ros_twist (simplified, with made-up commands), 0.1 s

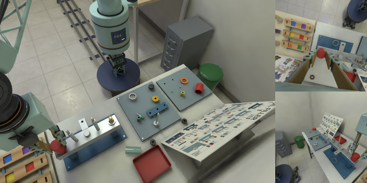R 840 -587 190, 0 0 -100, -11 99 0, 39. Base. Camera 1126 -412 764, -48 28 -83, 50 86 0

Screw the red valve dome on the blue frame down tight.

twist: {linear: {x: -0.002, y: 0.002, z: -0.003}, angular: {x: 0.00, y: -0.01, z: -1.57}}
gripper: {position: 0.032}
cmd_vel: {linear: {x: 0.000, y: 0.000}, angular: {z: 0.00}}
